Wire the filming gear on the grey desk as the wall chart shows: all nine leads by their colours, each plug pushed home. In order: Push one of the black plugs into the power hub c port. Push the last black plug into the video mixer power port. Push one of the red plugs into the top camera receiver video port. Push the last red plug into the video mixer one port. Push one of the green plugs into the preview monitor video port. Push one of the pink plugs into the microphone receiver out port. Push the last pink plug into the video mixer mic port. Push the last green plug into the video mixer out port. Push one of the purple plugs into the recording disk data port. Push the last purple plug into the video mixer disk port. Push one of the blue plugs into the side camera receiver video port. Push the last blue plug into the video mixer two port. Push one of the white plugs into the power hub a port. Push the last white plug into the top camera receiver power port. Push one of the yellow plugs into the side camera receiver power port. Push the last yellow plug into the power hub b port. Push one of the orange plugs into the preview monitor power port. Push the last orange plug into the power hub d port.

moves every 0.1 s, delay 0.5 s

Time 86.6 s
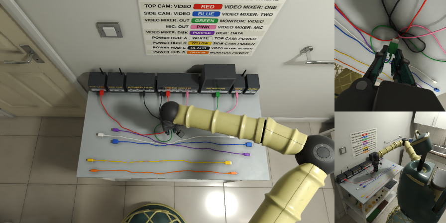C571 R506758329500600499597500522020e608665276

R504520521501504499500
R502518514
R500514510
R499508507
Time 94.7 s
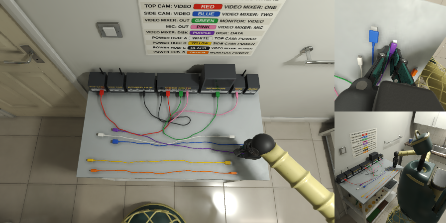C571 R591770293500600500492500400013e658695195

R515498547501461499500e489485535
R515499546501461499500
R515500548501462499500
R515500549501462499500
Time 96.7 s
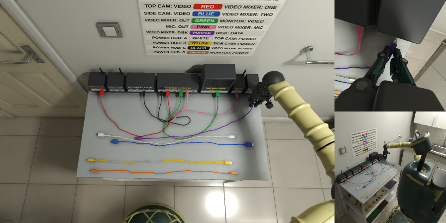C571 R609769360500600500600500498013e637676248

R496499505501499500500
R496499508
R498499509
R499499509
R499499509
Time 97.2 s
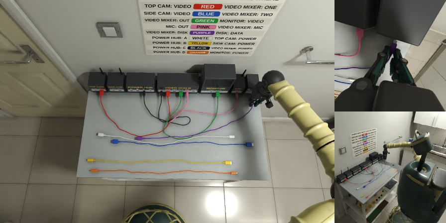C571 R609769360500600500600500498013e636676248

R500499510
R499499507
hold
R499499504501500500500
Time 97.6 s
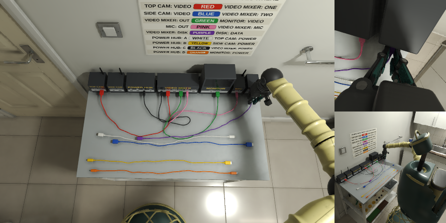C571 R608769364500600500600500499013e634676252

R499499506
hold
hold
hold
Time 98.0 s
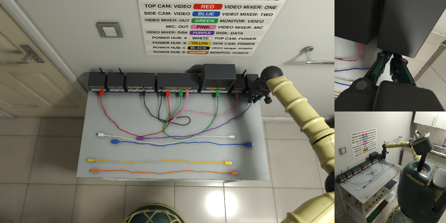C571 R608769365500600500600500499013e633676253

R499499503
R499499500502500500510
R499499500502500500506
R499499500501500500500
hold
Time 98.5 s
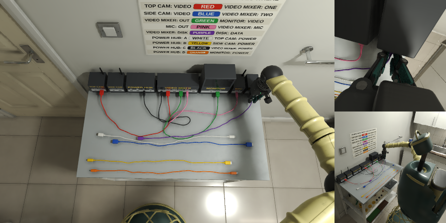C571 R608769365500600499600500499013e633676254

R500498498
R500489494
R496480490500499500515
R483474485500497500500
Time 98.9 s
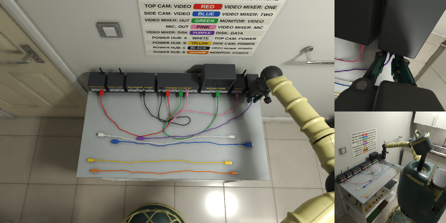C571 R608769365500600500600500499019e633675253

R469476480500493500500e507492487
R456485479500489500500e504494492
R446494479500486500500e498493501
R441499480499484500500e495495506
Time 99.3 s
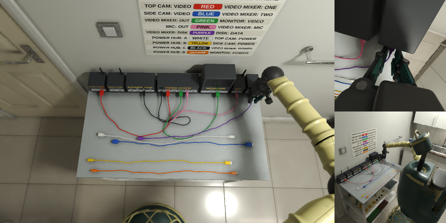C571 R607763362500600500600500500029e635674250

R439499480499482500500e492495510
R440500480499480500500e490495513
R440500480500478500500e489494514
R440500481500477501500e486493517
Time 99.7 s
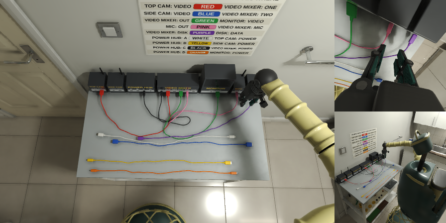C571 R590758354500600501599500515034e636670247

R440500480499477501500e484493519
R440500480499476500500e481492521
R440500480500476500500e478492523
R440499480499476501500e477494524
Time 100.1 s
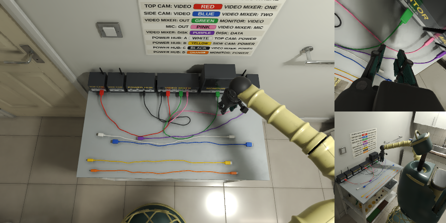C571 R563758345501600501590499544034e632667251

R441500480499476501500e475495525
R441501481500477500500e472494526
R440500481500478500500e469494527
R440499480499479501500e465495528
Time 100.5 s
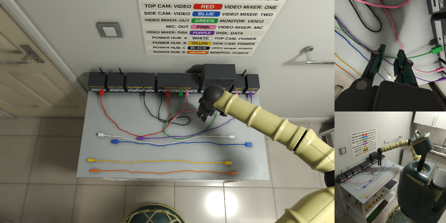C571 R537758336501600501568499573034e624664261

R441500480499479501500e464495527
R441500480500481500500e461496527
R442500481500483500500e459497526
R448504483500486501500e461499523
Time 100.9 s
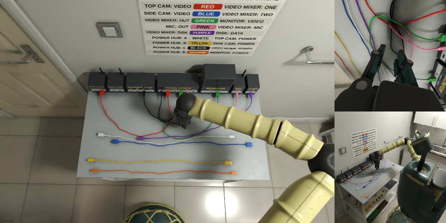C571 R511758327501600501538499592034e611661273

R455508485500489501500e465502520
R469516489500492501500e473508516
R481522494500495501500e482512512
R492521498e490513508
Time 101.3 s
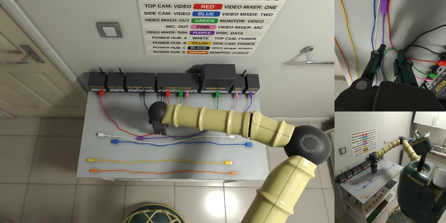C571 R482758317501600500507500600034e593658285

R499516500
R500509499
R500502499500500500500
hold
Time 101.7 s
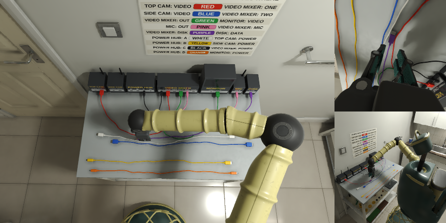C571 R470766313500600500496500600034e580661292

hold
R509500500500500500478
R520501499
R527502499e524503489
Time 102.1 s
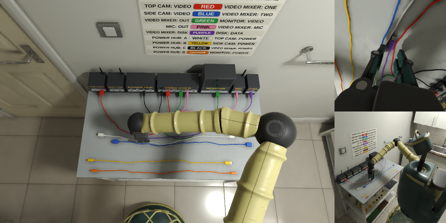C571 R470769313500600500496500600034e579663293

R529502499e528504487
R526503499e524503488
R520504499e517503491
R511507499
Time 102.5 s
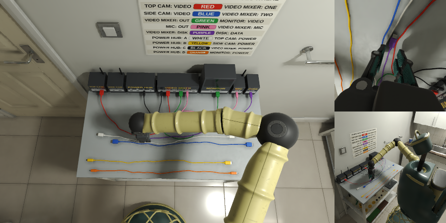C571 R474769313500600500496500600015e583663292

R504510500
R501511500
R500510500500500500513
R500506500
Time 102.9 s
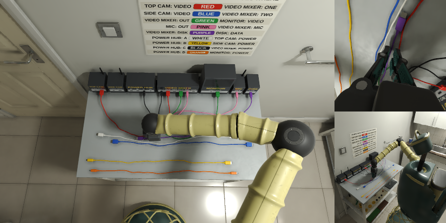C571 R486770312500600500496500600012e593664287

hold
hold
R498500499
R494500499500501500500
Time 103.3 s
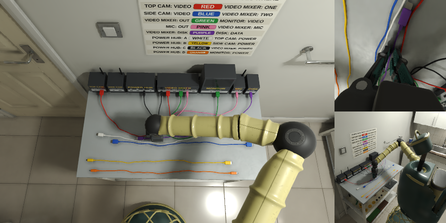C571 R487775312500600500496500600018e593666287

R490500500500502500500
R484500500e487502508
R480500500e482503510
R478500500e481501510
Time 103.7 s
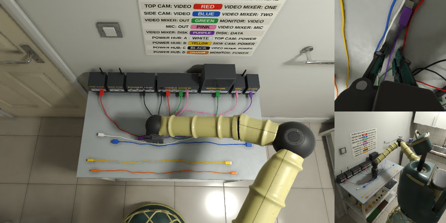C571 R486775312500600500497500600025e593667287

R478500499e479501510
R479500499e481500509
R481500500e485500507
R488501500e489503505
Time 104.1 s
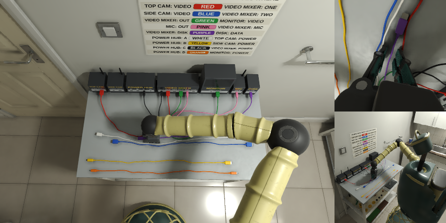C571 R480775312500600500498500600025e587667290

R495502499500501500475
hold
hold
hold
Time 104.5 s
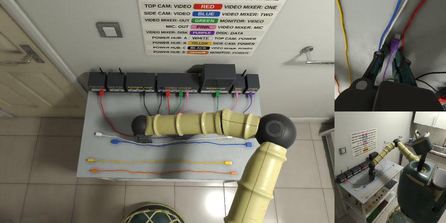C571 R471775312500600500498500600025e579667294

hold
hold
R502493501
R505483502
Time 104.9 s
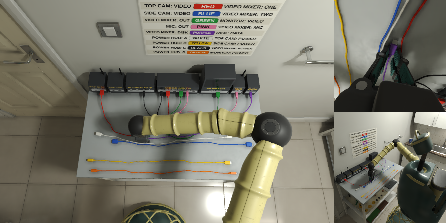C571 R470776312500600500499500600016e578667295

R509472504500505500500e511485491
R514466507500512500500e516485488
R526468514500520500500e525485483
R538475522500526500500e530488480
R546485528499532500500e533494479
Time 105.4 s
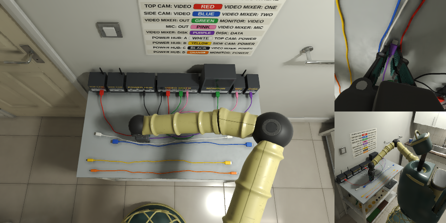C571 R472771313500600500500500600016e579665294

R548495530500535500500e530499481
R547500530500535500500e527502483
R546500529500536500500e523501484
R546500529500536499500e521501485
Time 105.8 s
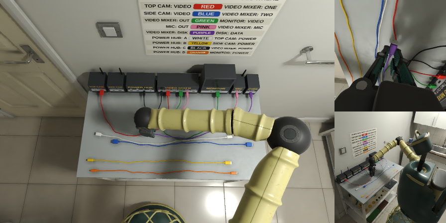C571 R482759319500600501527499596016e590659286

R547500530501536499500e519502486
R547500531501534499500e517502487
R546501530500531500500e515505489
R540505528500526500500e510505493
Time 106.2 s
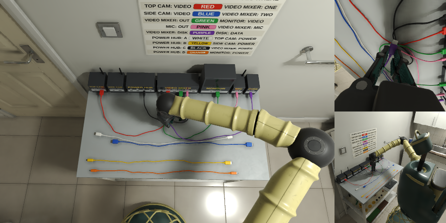C571 R503758332499600500574501568016e603659278

R531511525500519499500e504507499
R518517521501512499500
R507519517501507499500
R501516513501503500500
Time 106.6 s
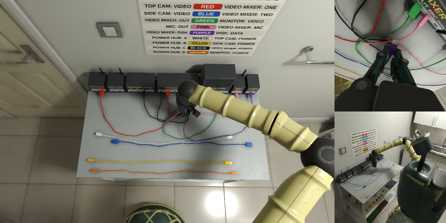C571 R526758347499600500599501517016e611661272

R498512509
R499508506
R499505505
R499502503
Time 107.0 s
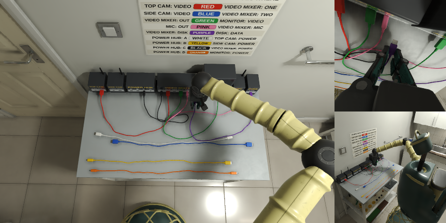C571 R534766356500600500600500499016e611664274

R499500503
hold
R500500501
R500500501
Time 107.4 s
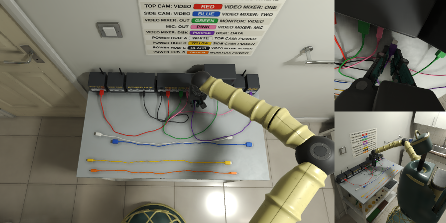C571 R533769359500600500600500499016e609666276

hold
hold
hold
R498499501
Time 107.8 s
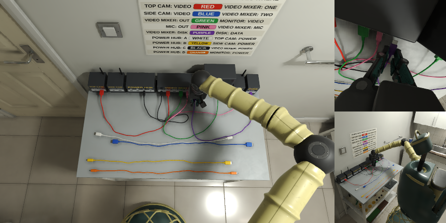C571 R534769360500600500600500499016e608666277

R497499503
R497500506
R499500508
R500500509
R500499510
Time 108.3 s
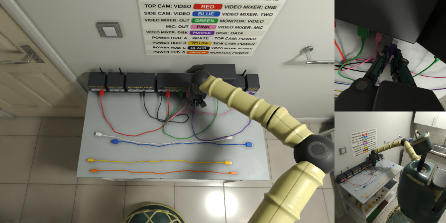C571 R533769360500600500600500499016e608666277

R500499510
R500500510
R500500508501501499500
hold
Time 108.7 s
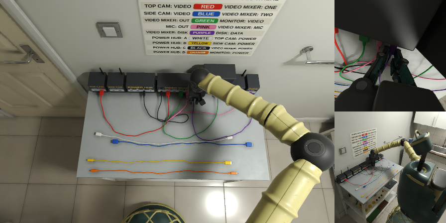C571 R533769364500600500600500499016e605666279

hold
R500500505
R500500506
R500500507
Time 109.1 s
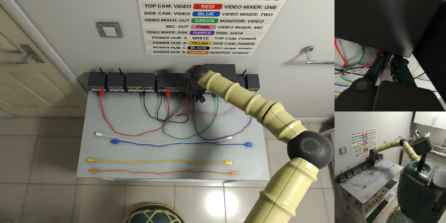C571 R533769366500600499600500499016e603667280

hold
hold
R501500503
R501499500502500500510
R501499500501500500506
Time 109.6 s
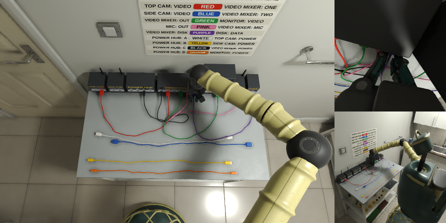C571 R533769366500600499600500499016e603667281

R500499500
hold
R499497499
R499489495
R497480489500499500516
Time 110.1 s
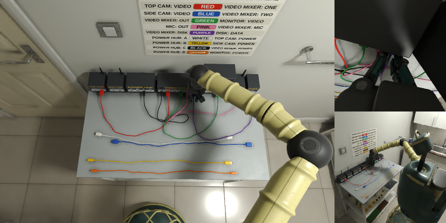C571 R533769366500600500600500499021e603666280

R485475480500495500500e505487492
R471476474500490500500e501488495
R458485471500484500500e493490502
R448494470500479500500e484492509
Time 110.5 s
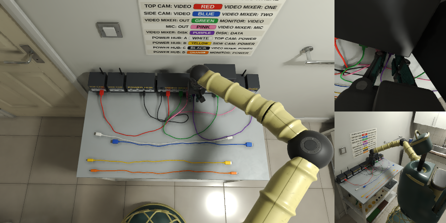C571 R533768366500600500600500499022e604665279

R444499469499475500500e478495514
R444500469499473500500e476497515
R444500469500471500500e474497516
R444501469500470500500e471498517
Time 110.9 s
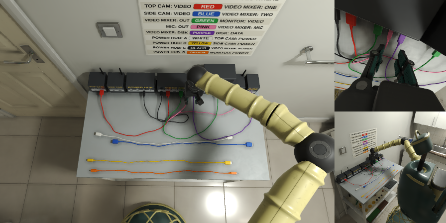C571 R524758356500600501600500510038e604659277

R444500469499469500500e470499517
R444500469499468500500e467500517
R444500469500469500500e464500517
R444500468500471500500e462501517
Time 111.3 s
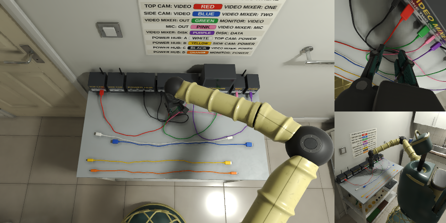C571 R500758343500600500588500547038e594657284

R444500469499473500500e459502517
R445501470499475501500e458502515
R450503472500479501500e459503513
R457507476500483500500e463507512
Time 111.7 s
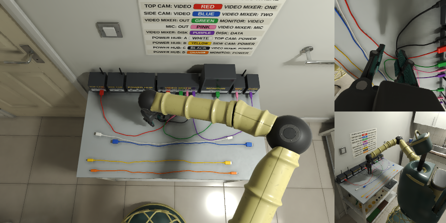C571 R475758329501600501556499583038e578656291

R469516483500488500500e471510510
R482523490500493501500
R492522495500497501500
R498516499
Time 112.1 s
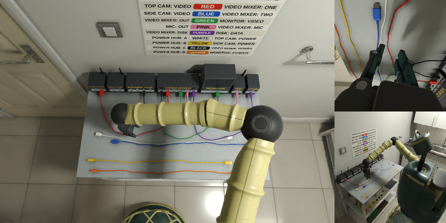C571 R451758315500600500519500598038e559657298

R500508500
hold
hold
hold
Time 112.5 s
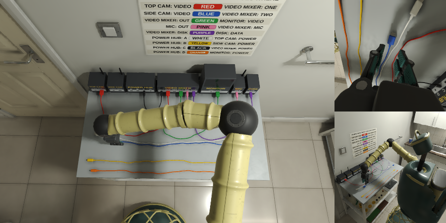C571 R439767308501600500502500600038e549661301

R500506499500500500491e501506501
R500513498500501500500e500509502
R500514499e498510503
R500511500e498506502
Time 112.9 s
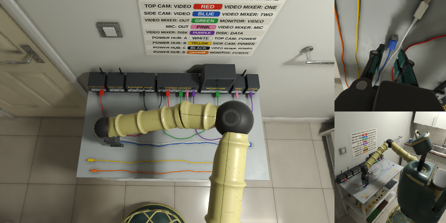C571 R439769308500600501502499600038e549662302

R500507499
R500503499500500500471
R500501500
hold
